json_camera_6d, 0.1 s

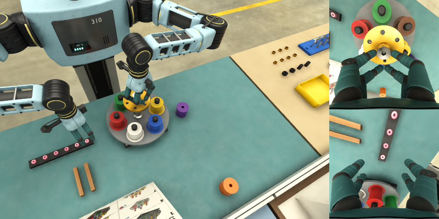R -313 78 725, -7 53 84, -67 -65 36, 85, tips 19 -50 131, 19 51 131, -19 50 131, -19 -51 131. L -88 -44 711, -7 53 85, 61 -65 45, 29, tips 18 21 131, 19 -23 131, -19 -9 126, -19 8 126. Base. Camera 783, 7 -53 -84
{"right": {"position": [-0.313, 0.078, 0.725], "rotation": [-0.739, 0.542, -0.401, -0.670, -0.650, 0.357], "gripper": 0.085, "thumb": [0.019, -0.050, 0.131], "index": [0.019, 0.051, 0.131], "middle": [-0.019, 0.050, 0.131], "ring": [-0.019, -0.051, 0.131]}, "left": {"position": [-0.088, -0.044, 0.711], "rotation": [-0.790, -0.545, 0.280, 0.609, -0.650, 0.454], "gripper": 0.029, "thumb": [0.018, 0.021, 0.131], "index": [0.019, -0.023, 0.131], "middle": [-0.019, -0.009, 0.126], "ring": [-0.019, 0.008, 0.126]}, "base": [0.000, 0.000, 0.000]}

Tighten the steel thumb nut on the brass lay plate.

{"right": {"position": [-0.354, 0.102, 0.740], "rotation": [-0.418, 0.754, -0.507, -0.906, -0.387, 0.172], "gripper": 0.063, "thumb": [0.019, -0.037, 0.119], "index": [0.019, 0.039, 0.122], "middle": [-0.019, 0.038, 0.120], "ring": [-0.019, -0.040, 0.124]}, "left": {"position": [-0.067, -0.041, 0.697], "rotation": [-0.876, -0.437, 0.205, 0.478, -0.728, 0.491], "gripper": 0.046, "thumb": [0.019, 0.031, 0.131], "index": [0.019, -0.032, 0.131], "middle": [-0.019, -0.025, 0.130], "ring": [-0.019, 0.024, 0.130]}, "base": [0.000, 0.000, 0.000]}
